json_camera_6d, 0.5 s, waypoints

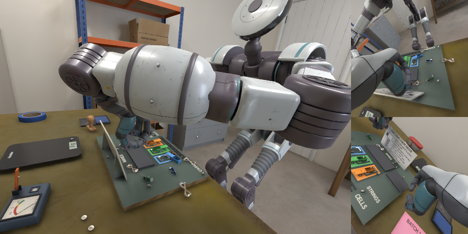R -228 14 815, -9 95 31, -54 21 -81, 3, tips 24 41 133, 27 75 136, 9 54 93. L -121 92 507, -8 95 30, -51 22 -83, 0, tips 24 -51 132, 29 -65 134, 9 -57 76. Base. Camera 357, 9 -95 -31
{"right": {"position": [-0.228, 0.014, 0.815], "rotation": [0.838, 0.240, -0.490, -0.538, 0.215, -0.815], "gripper": 0.003, "thumb": [0.024, 0.041, 0.133], "index": [0.027, 0.075, 0.136], "middle": [0.009, 0.054, 0.093]}, "left": {"position": [-0.121, 0.092, 0.507], "rotation": [0.854, 0.224, -0.470, -0.514, 0.219, -0.829], "gripper": 0.000, "thumb": [0.024, -0.051, 0.132], "index": [0.029, -0.065, 0.134], "middle": [0.009, -0.057, 0.076]}, "base": [0.000, 0.000, 0.000]}

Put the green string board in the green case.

{"right": {"position": [-0.228, 0.014, 0.816], "rotation": [0.839, 0.242, -0.488, -0.536, 0.217, -0.816], "gripper": 0.003, "thumb": [0.024, 0.042, 0.133], "index": [0.027, 0.075, 0.136], "middle": [0.009, 0.055, 0.093]}, "left": {"position": [-0.094, 0.135, 0.495], "rotation": [0.831, 0.086, -0.549, -0.555, 0.186, -0.811], "gripper": 0.007, "thumb": [0.024, -0.039, 0.133], "index": [0.028, -0.078, 0.136], "middle": [0.009, -0.054, 0.092]}, "base": [0.000, 0.000, 0.000]}
